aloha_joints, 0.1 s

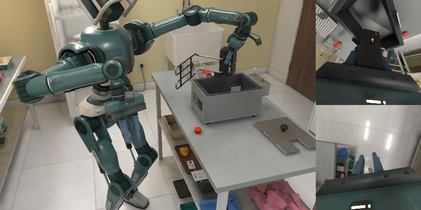R joints 115 71 -98 96 -96 93 45, 492 -442 289, 29 -16 -94, -39 -92 4, 24. L joints 114 27 -118 49 -60 111 17, 535 291 293, -33 4 -94, -3 -100 -3, 52. Torso joints 435. Base. Camera 919 -961 779, -47 73 -50, 85 52 -3
[1.996, 0.473, -2.061, 0.862, -1.041, 1.944, 0.294, 0.47, 1.998, 1.239, -1.708, 1.669, -1.677, 1.615, 0.793, 0.22, 0.435, 0.000, 0.000, 0.000]

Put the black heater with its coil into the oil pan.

[2.021, 0.502, -2.050, 0.896, -1.061, 1.907, 0.263, 0.38, 1.999, 1.241, -1.708, 1.672, -1.677, 1.616, 0.793, 0.22, 0.435, 0.000, 0.000, -0.001]
